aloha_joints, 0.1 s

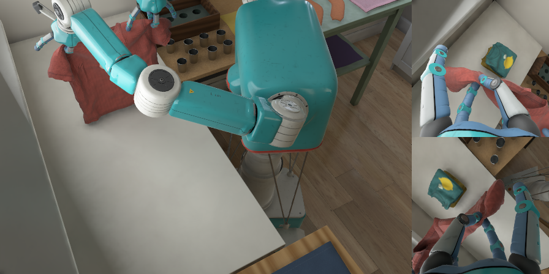R joints 133 48 -90 98 122 -98 -43, 400 -122 1110, 11 -22 -97, -42 87 -25, 0, tips 0 -5 124, 75 0 122, 0 8 124, -75 0 122. L joints 110 26 -64 49 -85 76 -19, 635 -5 1116, 39 -39 -83, 27 -82 51, 0, tips 0 5 125, 76 0 122, 0 -8 125, -76 0 122. Torso joints 352. Base. Camera 255 864 1799, -2 -61 -79, -100 2 1
[1.916, 0.457, -1.113, 0.847, -1.486, 1.332, -0.337, 0.00, 0.000, 0.005, 0.125, 0.076, 0.000, 0.122, 0.000, -0.008, 0.125, -0.076, 0.000, 0.122, 2.315, 0.835, -1.573, 1.704, 2.131, -1.717, -0.747, 0.00, 0.000, -0.005, 0.124, 0.075, 0.000, 0.122, 0.000, 0.008, 0.124, -0.075, 0.000, 0.122, 0.352, 0.000, 0.000, 0.000]

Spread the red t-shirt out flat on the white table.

[1.868, 0.509, -1.115, 0.952, -1.487, 1.315, -0.295, 0.00, 0.000, -0.024, 0.103, 0.075, 0.000, 0.122, 0.000, 0.030, 0.092, -0.076, 0.000, 0.122, 2.298, 0.812, -1.572, 1.743, 2.123, -1.680, -0.697, 0.00, 0.000, 0.020, 0.104, 0.075, 0.000, 0.122, 0.000, -0.027, 0.094, -0.075, 0.000, 0.122, 0.352, 0.000, 0.000, 0.000]
